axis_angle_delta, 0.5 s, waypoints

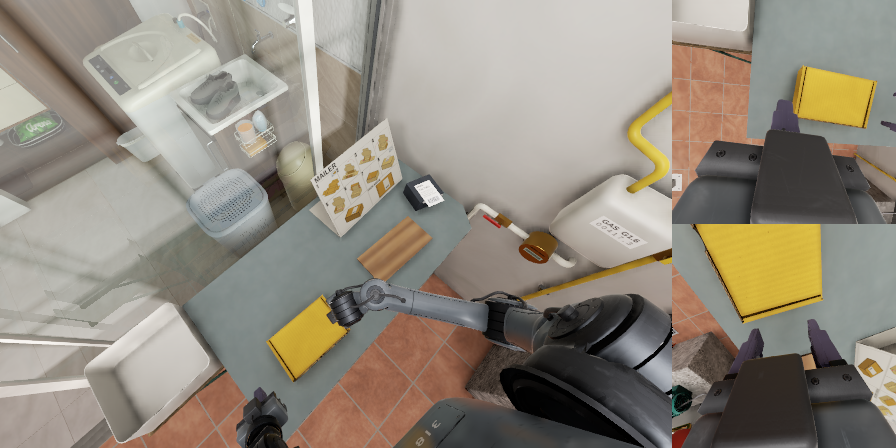R 310 -127 1023, 16 -2 -99, 99 0 16, 65. L 254 160 1130, 50 2 -87, 5 -100 1, 0. Base. Camera 210 -38 1894, 36 -27 -89, -61 -79 0

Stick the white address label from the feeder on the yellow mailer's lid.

right position: 5.4 -13.4 2.6; rotation: -0.05 -0.97 -0.23 11.8; gripper: 5.7
left position: 0.0 0.0 0.0; rotation: 0.77 -0.19 0.61 0.3; gripper: 0.0
